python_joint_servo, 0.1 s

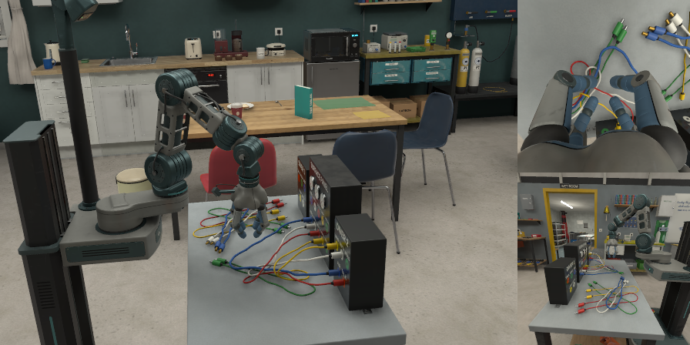R joints -14 52 6 126 -8 53 -75, 457 -105 152, -2 13 -99, 74 67 7, 37, tips 0 -28 157, 28 0 158, 0 28 157, -28 0 157. Torso joints 588. Base. Camera 348 -1524 862, 9 93 -35, 99 -11 -3
arm.servo_j([-0.239, 0.912, 0.107, 2.201, -0.147, 0.923, -1.301])
arm.gripper.move(0.037)
arm.move_thumb(0.000, -0.028, 0.157)
arm.move_index(0.028, 0.000, 0.158)
arm.move_middle(0.000, 0.028, 0.157)
arm.move_ring(-0.028, 0.000, 0.157)
torso.move(0.588)
base.move(0.000, 0.000, 0.000)

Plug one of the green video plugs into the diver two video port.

arm.servo_j([-0.221, 0.832, 0.119, 2.239, -0.102, 0.964, -1.594])
arm.move_thumb(0.000, -0.029, 0.157)
